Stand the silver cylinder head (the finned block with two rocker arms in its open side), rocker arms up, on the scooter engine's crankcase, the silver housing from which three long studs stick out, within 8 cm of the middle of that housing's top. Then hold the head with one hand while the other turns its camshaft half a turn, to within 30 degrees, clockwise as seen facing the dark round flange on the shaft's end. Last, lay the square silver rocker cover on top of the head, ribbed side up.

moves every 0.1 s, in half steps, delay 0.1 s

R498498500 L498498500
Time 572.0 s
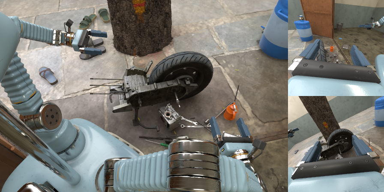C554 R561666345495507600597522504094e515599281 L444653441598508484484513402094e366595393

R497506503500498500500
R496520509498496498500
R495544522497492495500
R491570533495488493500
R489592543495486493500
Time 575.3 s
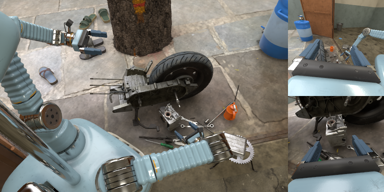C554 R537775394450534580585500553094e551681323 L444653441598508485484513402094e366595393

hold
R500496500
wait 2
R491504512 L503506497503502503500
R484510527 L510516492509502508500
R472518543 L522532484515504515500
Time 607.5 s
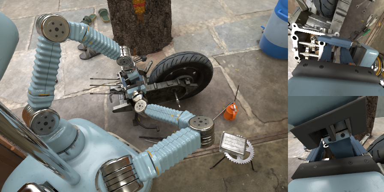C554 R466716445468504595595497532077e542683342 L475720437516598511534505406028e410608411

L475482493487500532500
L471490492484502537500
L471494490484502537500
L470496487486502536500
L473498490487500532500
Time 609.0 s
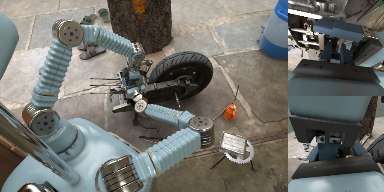C554 R466716445468504595595497532077e542684342 L464722433473596494532503405028e420617415

hold
L506504501
hold
L508502502
R500518500 L514500503
R498520500 L520500504
R496522499 L523498507
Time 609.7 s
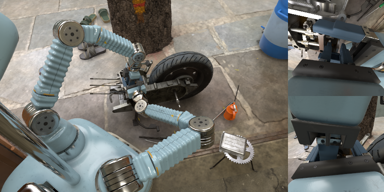C554 R466715445468504595595498532077e542684342 L464722433472596493533503406028e421617415

R494524499 L527498508
R493526496 L531498509
R491526496 L533498509
L529498508
hold
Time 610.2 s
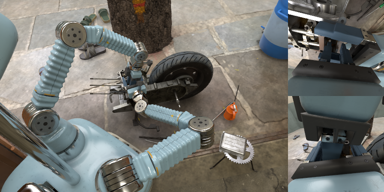C554 R467715446469503595595498531077e542684342 L466721434470595492534503406028e423619416

hold
R475528491 L546498514
R466528487 L561496519
R464528486 L561498519
R500500500500500500500 L500500500500500500500
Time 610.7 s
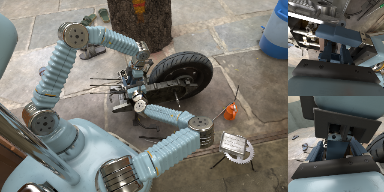C554 R467715446471503596596497529077e541684342 L467721435467594491535503406028e425621416

R498500500 L498500500
hold
hold
R495500497
hold
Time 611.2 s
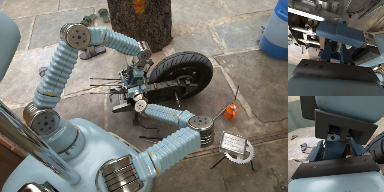C554 R468715447471503596596497529077e541683342 L466721435465593490536504407028e425621416

R495504497 L508498502502502490500
R495508497 L508500500505502487500
R495512497 L508500500506502483500
R495518497 L508500500506502483500
R493520496 L512498502503502486500
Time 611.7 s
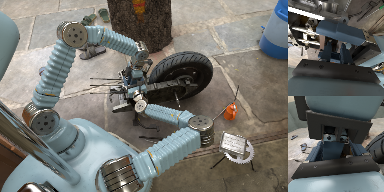C554 R468715446471503596596496529077e541684342 L466721435471595492536503407028e422619416

L514494503
R489522496 L520494504
L522492505
R485524495 L525492507
L527490508
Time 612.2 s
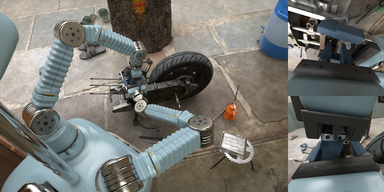C554 R468715446472503596596496528077e541683342 L467721435474596493537503407028e421618416

R483524492
L525492507
L525492507504504491500
hold
hold
R479524492 L531490509
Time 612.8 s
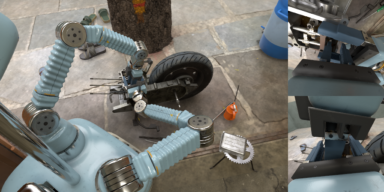C554 R468715446473503596596496528077e541684343 L467721435472596492538503407028e422619416

R477522491 L535488509
R475522491 L540488513
R471522490 L542486513
hold
L540488513
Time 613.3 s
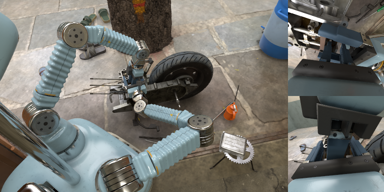C554 R468715446473503596596496527077e541683343 L468721435471595491538503408028e423620416

hold
hold
hold
R466522487 L546486514
R462522486 L556486516
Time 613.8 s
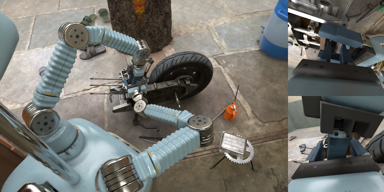C554 R469715447474502596596496527077e541684343 L468721435469595490539503408028e424621416

L556486516
R500498500500500500500 L494502499500500500500
hold
L477506493
hold
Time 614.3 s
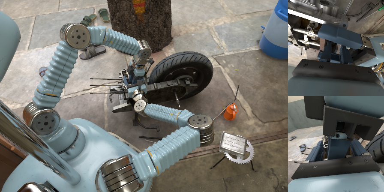C554 R469715447474503596596497527077e541683343 L469721435469594490539503408028e425621416

L500496500
L498494500
L496486499
L496472499
L496450499
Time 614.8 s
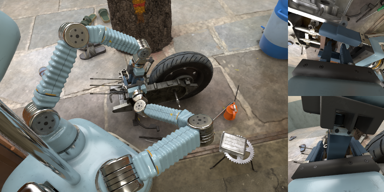C554 R469715447474503596596497527077e541683343 L468719435469595490539503408028e424620416

L494430499502502498500
R502500498 L484412497509506494500
R502500498502500500517 L470406498515512489500
L460406504520514484500
L454416515522516482500
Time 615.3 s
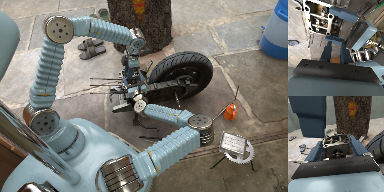C554 R469715447474502596596497526088e541683343 L464700435474597499534508406028e414609410

L449434528525518481500
L446450542525520481500
L444458550527522479500
R498496500 L446460550527522479540
R496490499 L446460550529520478540
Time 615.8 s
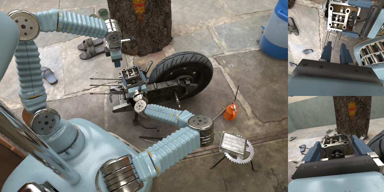C554 R469715447473502596596497527094e541683343 L450685445496597525519525405032e388594397

R500482492 L449464548527520477540
R505482475 L451470547527520477540
R512484453 L452476545527520477534
R516490434e529494449 L454480543529520478500
R519492428e528496445 L454480541529520480500
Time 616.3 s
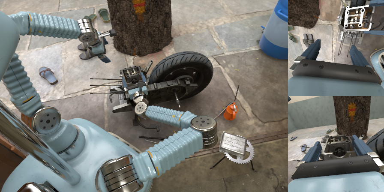C554 R471712439474502596596497527094e545680337 L438678457520586546510545411094e371590385

R517494438e523500450 L454480541529522480500
R511494457e516498464 L457480540525520479500
R505496478e508502481 L465484531520516482500
Re501502496 L475486521515510489500
hold
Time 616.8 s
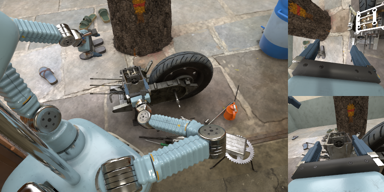C554 R473712430473502596596497527094e548679330 L429675465539572557505560420094e365589379

hold
L500498500500500498500
hold
hold
hold
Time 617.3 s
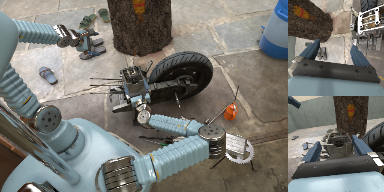C554 R473712430473502596596497527094e548680330 L428674466541571558506561421094e364589378

hold
R500498498 L500496498
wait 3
R515496495499500496500
R533496489496500491500
R560494478493500484500e520446453
R582494470490500478500e522430435
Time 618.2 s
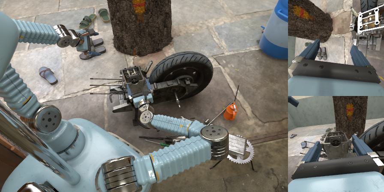C554 R480712427474506596596492527094e551674325 L428674466541571558506561421094e364589378

R600494464487500473500e519418422
R606494463487498473500
R608498462486498470500
R608502462486498468500e500434424
R610508462485498466500
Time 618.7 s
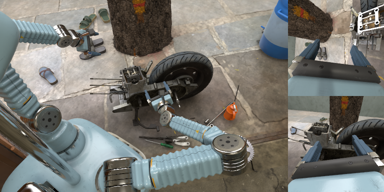C554 R506711418476523594591472530094e553654305 L428674466541570558506561421094e364589378

R610514462485498466500 L498496498
R610516462483500464500
R608516462483500464500e492476449
R611516460483498464500e495492448
R611516460485498464500e496502450
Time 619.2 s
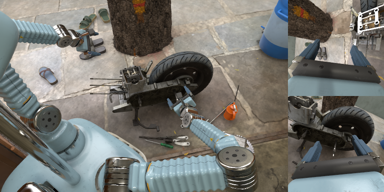C554 R530715410484540590580452536094e552645294 L428674466541571558506561421094e364589378

R611516460485498464500
R611518460485500466500
R611526460483500466500
R606530463485498466500
R606538463486498468500
